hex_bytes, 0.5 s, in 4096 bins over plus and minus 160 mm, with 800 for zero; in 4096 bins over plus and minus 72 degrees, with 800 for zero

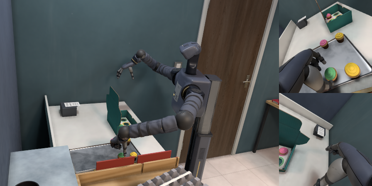R -47 616 1924, 0 100 0, -100 0 -8, 96, tips 15 -12 123, 21 106 124, 4 106 125, -13 107 122, -28 104 102. L -15 858 1276, 15 98 9, 50 0 -87, 34, tips 15 -13 124, 15 -81 125, 6 -43 74, -10 -40 66, -21 -39 60. Base. Camera 932, 4 36 93, 99 -10 0

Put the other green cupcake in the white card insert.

8008008008008008000008008008008008008008008008008008008008008008007C480397C8008008009B2800800800800800800800800800800800800800800800800800800
